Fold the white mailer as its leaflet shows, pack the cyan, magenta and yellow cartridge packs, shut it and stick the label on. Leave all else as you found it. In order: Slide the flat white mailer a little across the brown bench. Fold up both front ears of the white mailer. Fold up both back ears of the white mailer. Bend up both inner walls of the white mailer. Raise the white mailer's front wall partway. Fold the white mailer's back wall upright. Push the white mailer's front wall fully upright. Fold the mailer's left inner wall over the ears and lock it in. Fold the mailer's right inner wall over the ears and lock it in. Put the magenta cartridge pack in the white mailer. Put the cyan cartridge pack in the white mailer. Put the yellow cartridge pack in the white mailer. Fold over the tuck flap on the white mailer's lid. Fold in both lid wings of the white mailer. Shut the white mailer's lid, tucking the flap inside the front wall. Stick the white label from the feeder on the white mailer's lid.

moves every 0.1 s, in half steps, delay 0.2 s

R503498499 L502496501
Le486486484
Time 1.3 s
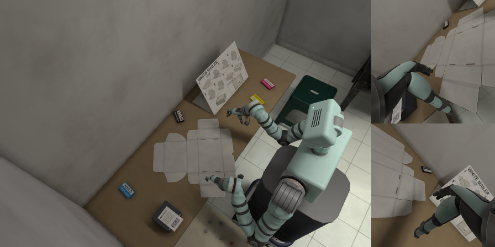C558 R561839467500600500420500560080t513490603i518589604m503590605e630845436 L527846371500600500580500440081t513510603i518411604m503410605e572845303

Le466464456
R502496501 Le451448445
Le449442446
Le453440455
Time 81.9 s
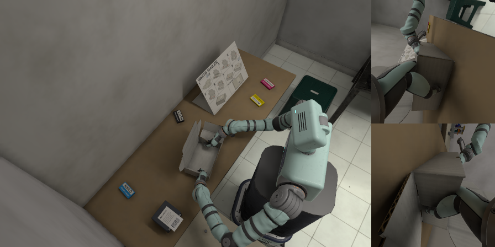C558 R518874446432568527458493410000t514536604i517546605m504546605e628850463 L504874394461582542454522414005t512469603i518452604m503452604e538820295

Rt503518492i500487494 L504512502507506504500t503482493i500508497m501505498
Rt502515494i500488495m500496498 L504508502513510502500t503485494i500506497m501504498
Rt502513495i499489495m500497498 L504506502514510503500t502486495i500505498
Rt502512495 L504508502513508502500t502486495i500503499m500502499
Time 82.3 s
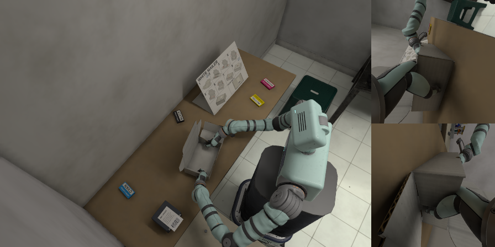C558 R518874446432568527458493410000t514535604i519545605m504546605e628850463 L504874394464581546452526416006t512471604i517453603m504453604e540822295

Rt502512496i498491496m500498499 L502514501510506503500t502486496i500501500m500501500
Rt502511496 L503518499t502486496m500499500
R499508502 L503520499500504504500m500501500
Ri499492497 L503520499495500506500t502486496m500501500
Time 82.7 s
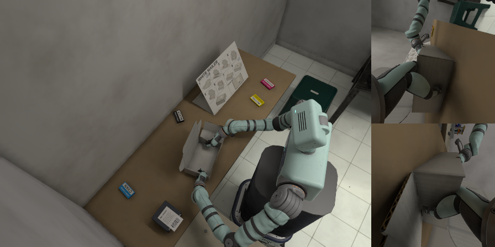C558 R519874446432568527457493410000t514535604i518545605m504546605e628850463 L504874394464580549451529418008t512473604i517453603m504453604e542824295

Rt501511496 L504520502493498510500m500501500
Rm500498499 L504520504491496509500e489488504
L504522504488494510500e484482505
Rt502510497 L504520504490494511500t502491497e484484505
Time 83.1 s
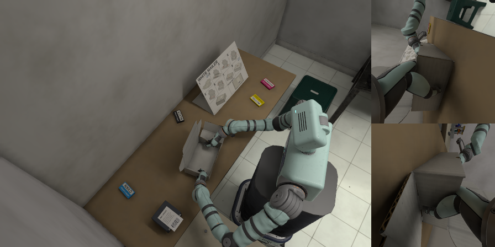C558 R519874446432568527458493410000t513535604i517546605m504546605e628850463 L504874394461583540454521414006t511470604i517451604m504451605e537819295

L504520504495496511500e491494505
Le503506504
hold
hold
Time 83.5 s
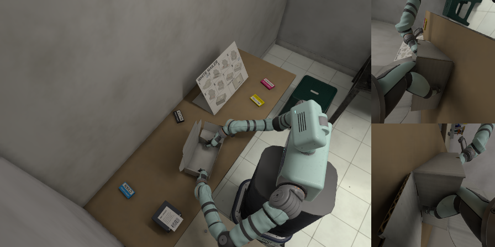C558 R518874446432568527458493410000t514535604i517546605m504546605e628850463 L504874394458584535457516411006t511470604i517452604m504451605e534814295

R501504503t501507497i500494497m500499499 L501516503i500502499
R504500502t500503499i500498499m500499500 L501514503
R504496500t500499500i500501500m500501500 L503512504
R505488498499500502500t500499500i500501500 L503508504
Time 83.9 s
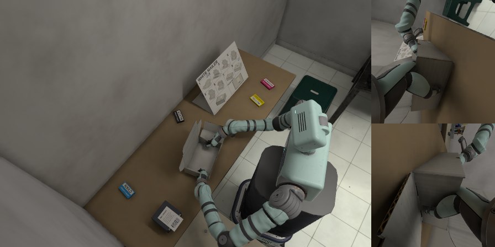C558 R519874446432568527458493410000t514534604i517546605m504547605e629850463 L504874394458584535456516411006t511470604i517452604m504451605e534814295

R513470495496502496500t500498500i500502500m500502500
R520452492492504489500t500498500i500502500m500503500
R522444491489506486500t500493500i500506500m500506500
R524442492488508483500t499488500i500511500m500511500e488500501
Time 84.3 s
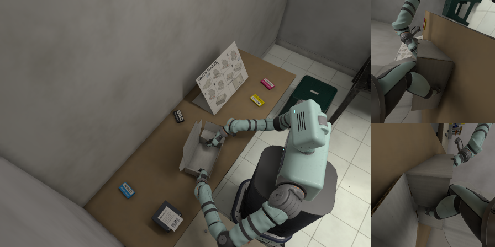C558 R521868445435571526456492411004t514532605i517548605m504548605e629850463 L504874394458583535456515411006t511470604i517452604m504451605e534814295

R521446502483508480500t499484500i500515500m500516500e483496507
R519452512474510476500t499484500i500515501m500516501
R519454520468512475500i500510500m500510500 Lt502490497i500503499
R518458527464514473500m500504500
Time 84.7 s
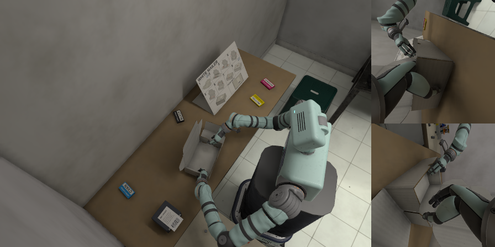C558 R526856445448584519448487415034t513517605i517563605m504564605e626849465 L504874394457583535456515411006t511470604i517452604m504451605e534814295

R519462534464514473500
R523466545465516472500
R528476565468518471500e505472549
R534486586473518473500e519474547
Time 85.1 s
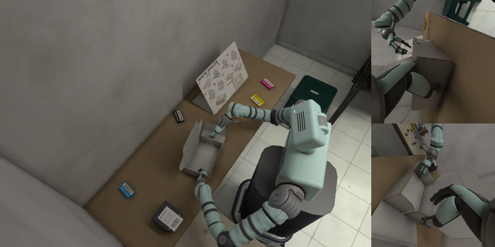C558 R531848451468595500435478427044t512511605i517568605m504568605e623843475 L504874394457583535456515411006t511470604i517452604m504451605e534814295

R535498591477514484500e530480539
R535510591483510494500e539488526
R536520589487504503500e540496513
R534522581491500509500e534500503
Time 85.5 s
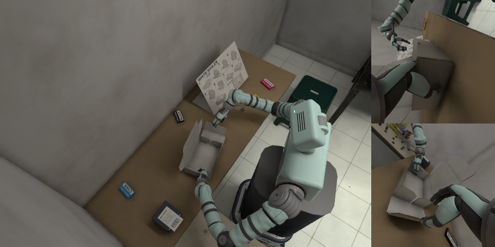C558 R539848470481597485425476438044t512511605i517568605m504568605e629839484 L504874394457583535456515411006t511470604i517452604m504451605e534814295

R520514550494500508500
hold
R500500500
hold
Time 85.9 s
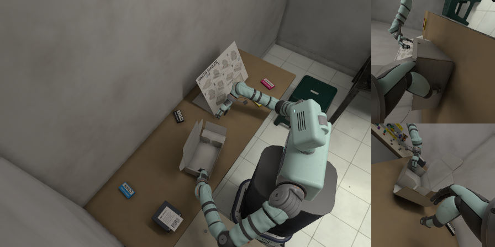C558 R543851482476595480426468440044t512511605i517568605m504568605e634839484 L504874394457583535456515411006t511470604i517452604m504451605e534814295

hold
hold
R500500500
hold
hold
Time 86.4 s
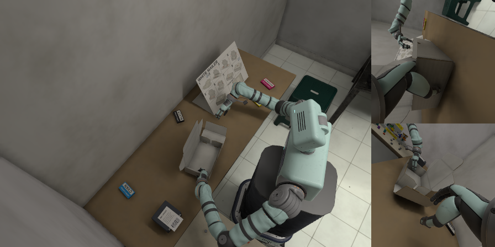C558 R543852481476595480426469440044t512511605i517568605m504568605e634839484 L504874394457583535456515411006t511470604i517452604m504451605e534814295

R500498500
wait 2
R507526495494498508500
R512550488488496514500
R507546481488496516500
R498530472488494514500
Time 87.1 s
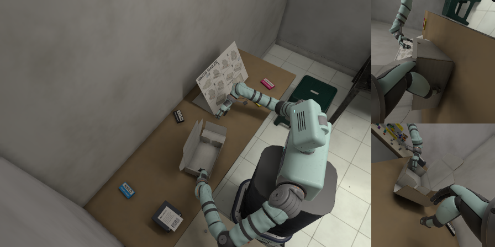C558 R544856481473593477428464440044t512511605i517568605m504568605e636842480 L504874394457583535456515411006t511470604i517452604m504451605e534814295

R489516463490494511500
R483508458491492509500
R483506458491492509500
R483504458490492511500
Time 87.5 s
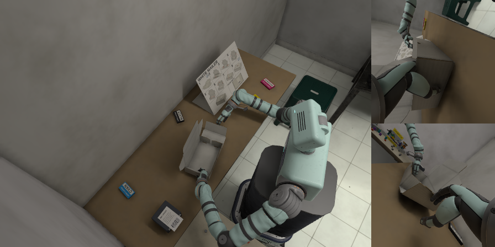C558 R542862473465588468435452441044t512511605i517568605m504568605e635846473 L504874394457583535456515411006t511470604i517452604m504451605e534814295

R482502460489488513500e475510474
R480502459488484512500
R478500458489484508500i501501500
R477498460493482505500
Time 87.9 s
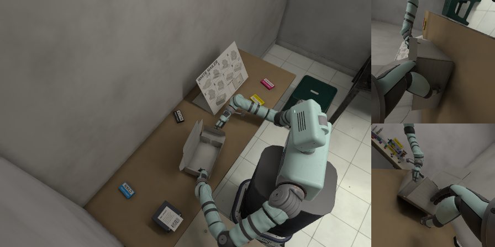C558 R538863464461581457445442440044t512511605i517567605m504568605e630848468 L504874394457583535456515411006t511470604i517452604m504451605e534814295

R477494462499484502500
R475490461506486496500i501501501
R473486460512486493500
R473486460517486488500
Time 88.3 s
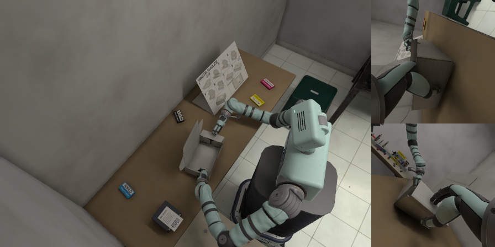C558 R533862455464579450454438436044t512511605i518568605m504568605e623847468 L504874394457583535456515411006t511470604i517452604m504451605e534814295

R476490463523486485500
R478496467528488485500
R484506474529490490500m500501501e468488502
R491514482530492497500i499499500e478496494
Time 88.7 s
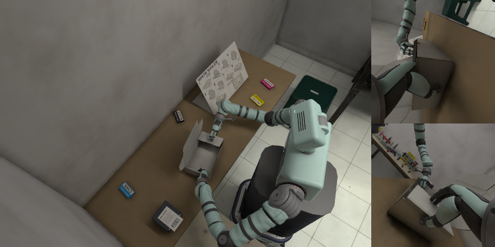C558 R528861447477589459457454423045t513510605i518569606m504568605e614843471 L504874394457583535456515411006t511470604i517452604m504451605e534814295

R495518487532494502500
R499522488534494503500i499499499
R500524491535498506500
R499522493532502507500
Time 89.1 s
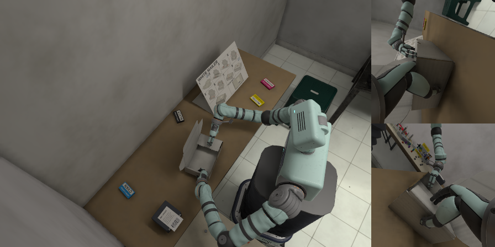C558 R526864443480596481461474412046t513510605i518568606m504569606e611843469 L504874394457583535456515411006t511470604i517452604m504451605e534814295

R500514496518504504500
R500504500506502501500m500499499
Ri501499500
hold
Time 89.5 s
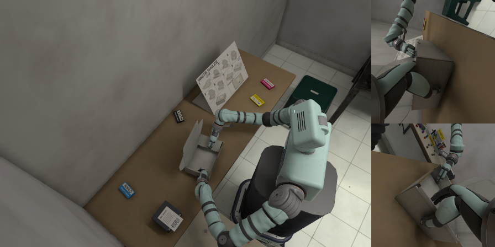C558 R525868442477597499461489409046t513510605i517569605m504569606e612844468 L504874394457583535456515411006t511470604i517452604m504451605e534814295

R502500501499500502500t500502500m500497500 Lt501488496i500504499m500504498
R504502504502500510500t500505499i500500501m500495500 Lt502484494i500507498m500506498
R507504508505498518500t500505499m500500501 Lt502483493m500506497
R508508511507498521500t500505500 Lt503483493i499508497
